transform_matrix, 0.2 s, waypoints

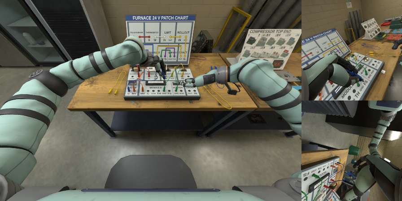R 459 -174 250, 72 32 -62, -39 92 2, 36, tips 13 6 94, 13 73 95, 6 36 62. L 522 -63 240, -17 -44 -88, -92 40 -3, 6, tips 13 -29 104, 20 -46 105, 6 -48 105. Base. Head 0 49. Camera 119 -1 572, 58 0 -81, 0 -100 0
right matrix: -0.575 -0.389 0.720 0.459 -0.227 0.921 0.316 -0.174 -0.786 0.019 -0.618 0.250; gripper: 0.036; thumb: 0.013 0.006 0.094; index: 0.013 0.073 0.095; middle: 0.006 0.036 0.062
left matrix: -0.361 -0.917 -0.168 0.522 -0.803 0.397 -0.444 -0.063 0.474 -0.025 -0.880 0.240; gripper: 0.006; thumb: 0.013 -0.029 0.104; index: 0.020 -0.046 0.105; middle: 0.006 -0.048 0.105
base: 0.000 0.000 0.000
head: 0.000 0.851

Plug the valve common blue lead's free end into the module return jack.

right matrix: -0.753 -0.173 0.635 0.461 -0.122 0.985 0.123 -0.249 -0.647 0.015 -0.763 0.238; thumb: 0.013 0.006 0.095; index: 0.013 0.073 0.096
left matrix: -0.230 -0.973 -0.013 0.559 -0.934 0.225 -0.278 -0.036 0.273 -0.052 -0.961 0.212; gripper: 0.000; thumb: 0.014 -0.042 0.099; index: 0.019 -0.040 0.103; middle: 0.005 -0.043 0.103
head: 0.001 0.849
